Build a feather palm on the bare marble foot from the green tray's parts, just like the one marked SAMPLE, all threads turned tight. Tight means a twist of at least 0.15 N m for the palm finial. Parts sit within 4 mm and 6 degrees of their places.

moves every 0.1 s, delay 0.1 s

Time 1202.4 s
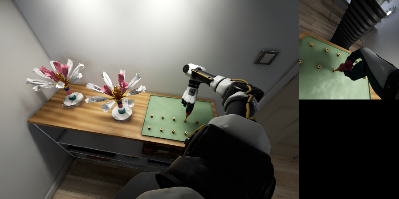C546 R566647376501600500458500409019t515528624i524563625m507560625r490540559l479539553e584574326 E454546

R470477512501516497500l500501499
R465479514501518497500m499495498r499501499l500501499
R463480515501518496500t501511497
R461480515501518496500r500501499l500501499
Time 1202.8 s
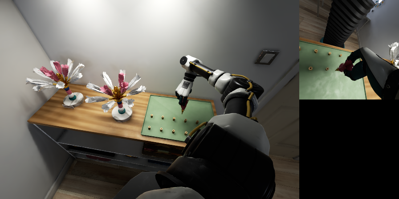C546 R553639381506600500438504421018t515528624i524563625m506560625r490541557l479541552e580576328 E454546

R460480515501519496500t501512497i499493498r500501499
R460480515502519496500
R459480515502519496500m500495498r500501499
R459480514502519496500
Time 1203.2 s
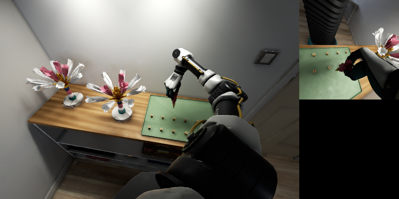C546 R535630389513599499418510443018t515529624i524563625m506559624r490542556l478542551e571583331 E454546

R459480514502519496500t501513497i498492498
R459479514502519496500
R459479513502519496500
R460479511502519496500
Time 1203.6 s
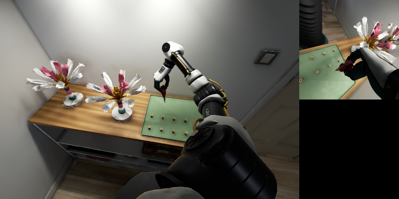C546 R521623395517598497408515465017t515529624i524563625m506559625r490543556l478542551e557588335 E454546

R460479510503519497500
R460478510503519497500
R462478509502519496500
R462478508502519496500
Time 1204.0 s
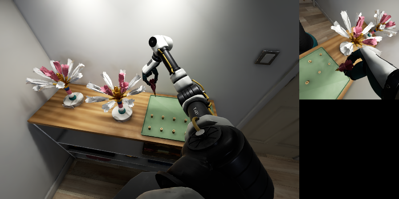C546 R504614400521598495403521492017t515529624i524563626m506559625r490543556l478542551e540590338 E454546

R462478507503518496500
R462478505503518496500
R463477503503519496500
R463476502503519495500t500512497
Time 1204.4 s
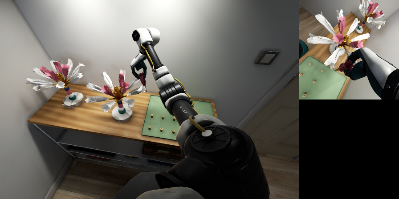C546 R489606403525596491405526519017t515529624i524563626m506559625r490543556l478542551e522588339 E454546

R464475500502518495500
R465475497502518495500
R466476495502518495500
R466477493502518494500
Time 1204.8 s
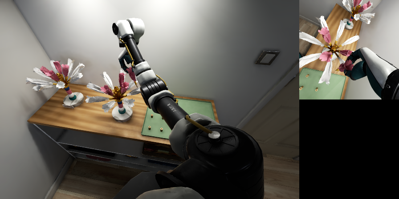C546 R474596403529595486416532544017t515529624i524563625m506559625r490543556l478542551e503581337 E454546

R468479493503518494500
R469482493503518495500
R470487495503518495500
R472492497503516495500
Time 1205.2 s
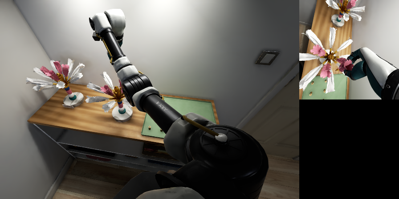C546 R459588401532593480435536567017t514529624i524563625m506559625r490543556l478542551e489572332 E454546

R474497500504515496500
R477502502505514497500
R482508505505514497500
R485512507505513497500
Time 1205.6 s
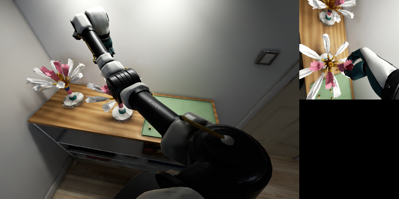C546 R450590402532592479453535581017t514529624i524563625m506559625r490543556l478542551e482564329 E454546

R488514508506512497500
R492515508506510498500
R495513507505508499500
R497510504504505499500
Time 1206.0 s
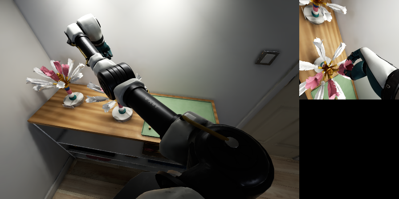C546 R446596406532592480466531589017t514529624i524563625m506559625r490543556l478542551e479558327 E454546

R499504501502503499500
R500501499
hold
hold
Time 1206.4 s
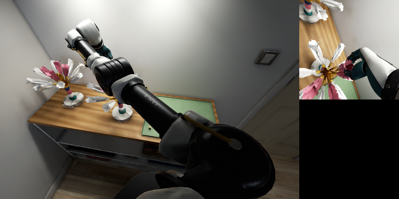C546 R445598407533593481470529591017t514529624i524563625m506559625r490543556l478542551e479554327 E454546

hold
hold
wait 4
R502499497
hold
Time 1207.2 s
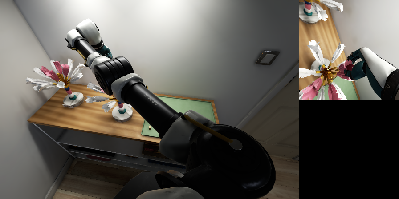C546 R445598408533593481470529591017t514529624i524563625m506559625r490543556l478542551e479555327 E454546

R502499497
hold
hold
R499499495501500500500
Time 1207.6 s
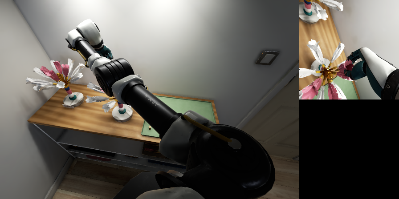C546 R446598407533593481470529591017t514529624i524563625m506559625r490543556l478542551e479556327 E454546

R496502493
R491506489
R488507488501499500500
R488508487
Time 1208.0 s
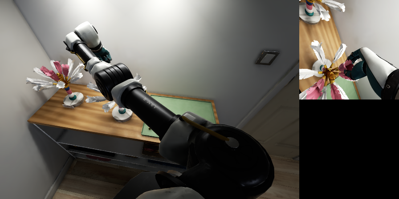C546 R442601404533593483469528591017t514529624i524563625m506559625r490543556l478542551e477561325 E454546

R490508488
R494505492
R498502495
R500500497
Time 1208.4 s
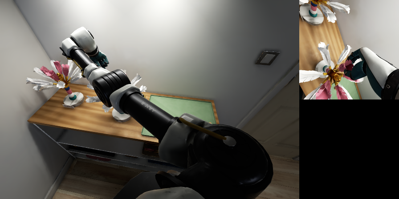C546 R440604402533593483469528591017t514529624i524563625m506559625r490543556l478542551e476564324 E454546

R500499497
hold
hold
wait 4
R501499498500499501500
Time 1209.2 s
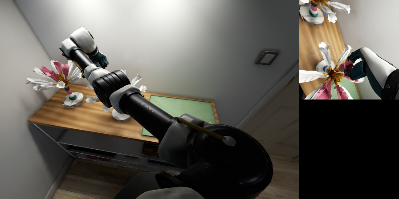C546 R439604402533593483469528591017t514529624i524563625m506559625r490543556l478542551e476564324 E454546

R501500498
R501502498
R501502497
R502502497
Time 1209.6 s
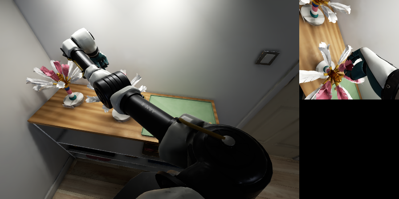C546 R439605402532593483468528591017t514529624i524563625m506559625r490543556l478542551e476566324 E454546

R502501497
R502501497
R502501497
hold
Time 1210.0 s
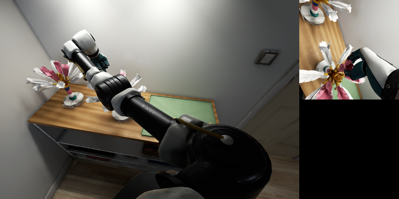C546 R440606402532593483468528591017t514529624i524563625m506559625r490543556l478542551e477569323 E454546

R501500498
hold
hold
hold
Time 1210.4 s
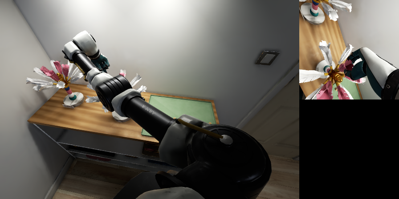C546 R440607402532593483468528591017t514529624i524563625m506559625r490543556l478542551e477569323 E454546

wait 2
R501499497
R502501497
R502503497
R502503497
R502503497
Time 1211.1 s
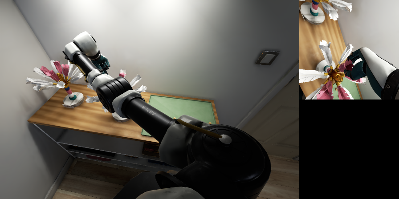C546 R441608401532593483468528591017t514529624i524563625m506559625r490543556l478542551e477571323 E454546

R502503497
R502503497
R502502497
R502501497
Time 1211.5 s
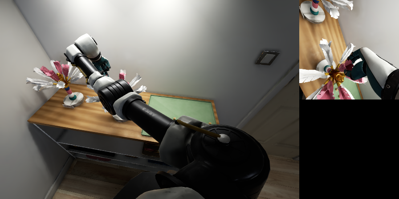C546 R441610401532593483468528591017t514529624i524563625m506559625r490543556l478542551e478574323 E454546

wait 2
Rt501510497i499494498m500497499
Rt500503499i500498499m500499499
Rt500499500i500501500m500501500
Rt500497500i500503500m500503500
Rt500495500i500505500m500505500
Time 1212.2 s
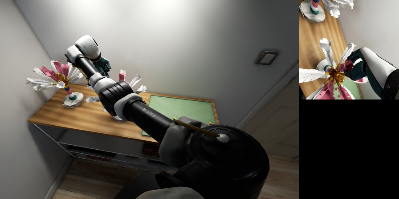C546 R442611401532593483468528591021t514527624i524565626m506561625r490543556l478542551e478574323 E454546

Rt501488500i500513500m500517500r500500503l500500503
R500498498t501491500i500511500m500514501r500499503l500499503
Rt501495500i500507500r500498507l501498506
Ri500501500r500499504l500499504
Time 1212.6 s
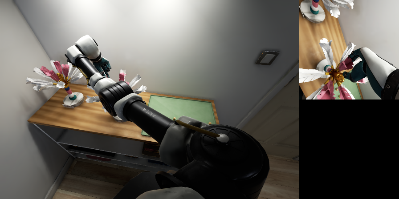C546 R442611401532593483468528591043t515518624i524576626m506575625r490542558l478541553e478574323 E454546

Rl500500503
Rr500500502l500500502
R499495498
R498492499r500500502
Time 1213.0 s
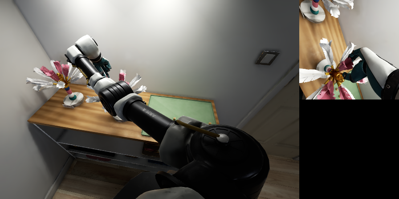C546 R441610401532593483468528591043t515518624i524576626m506576625r490541563l478540558e478574323 E454546

R497487500r500500502l500500501
R498482501
R501475504
R507470507r500499501l501499501
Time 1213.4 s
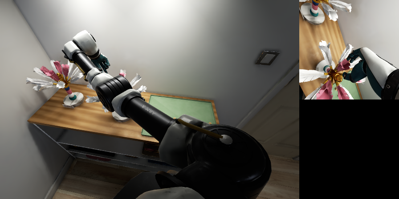C546 R441604402532593483468528591043t515518624i524576626m506576625r490541565l478540559e477567324 E454546

R516466509
R524465511
R529464512
R532463512
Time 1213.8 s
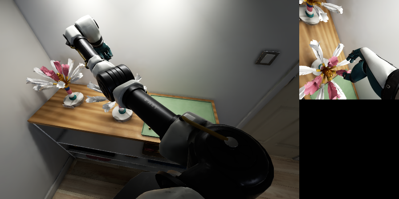C546 R451589408532593483468528591043t515518624i524576626m506576625r490540566l479539560e480560328 E454546

R530467510
R526471509
R519480505
R512486502
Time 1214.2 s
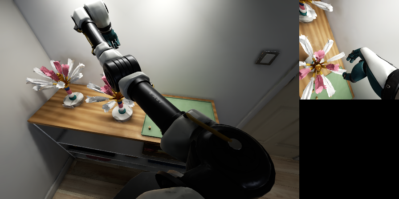C546 R460579412532593483468528591043t515518624i524576626m506576625r490540566l479539560e485554332 E454546

R506493499
R502496498
hold
hold
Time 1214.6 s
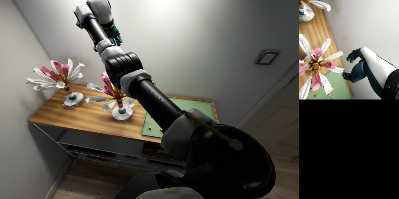C546 R461578413532593483468528591043t515518624i524576626m506576625r490540566l479539560e485554332 E454546

hold
hold
hold
hold
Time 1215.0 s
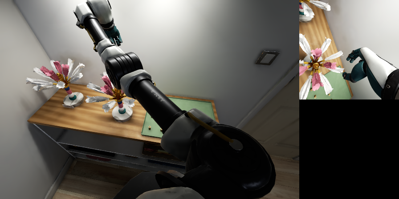C546 R461578413532593483468528591043t515518624i524576626m506576625r490540566l479539560e485554332 E454546

hold
hold
hold
hold
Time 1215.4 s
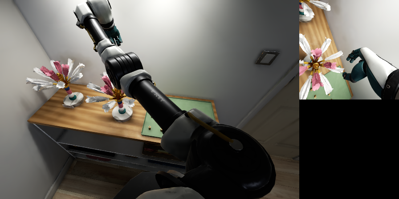C546 R461578413532593483468528591043t515518624i524576626m506576625r490540566l479539560e485554332 E454546

done
